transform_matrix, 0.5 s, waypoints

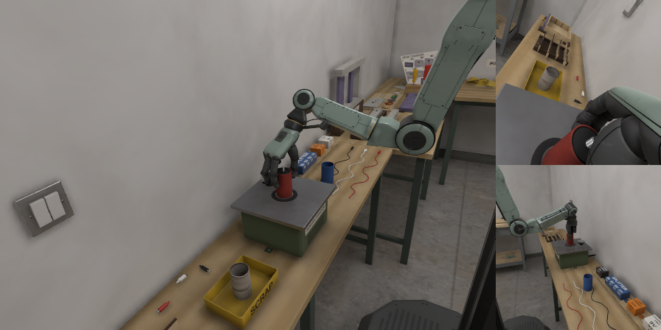R 532 165 995, -2 0 -100, 38 93 0, 61, tips 19 16 149, 31 96 150, 7 95 149, -14 50 71. Camera 82 964 1507, 53 -72 -44, -83 -55 -9
matrix: -0.926 0.376 -0.015 0.532 0.376 0.926 0.002 0.165 0.015 -0.004 -1.000 0.995; gripper: 0.061; thumb: 0.019 0.016 0.149; index: 0.031 0.096 0.150; middle: 0.007 0.095 0.149; ring: -0.014 0.050 0.071

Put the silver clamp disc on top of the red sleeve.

matrix: -0.927 0.375 0.000 0.614 0.375 0.927 0.001 0.120 0.001 0.001 -1.000 1.015; gripper: 0.073; thumb: 0.019 0.010 0.148; index: 0.030 0.101 0.150; middle: 0.008 0.102 0.149; ring: -0.013 0.048 0.080
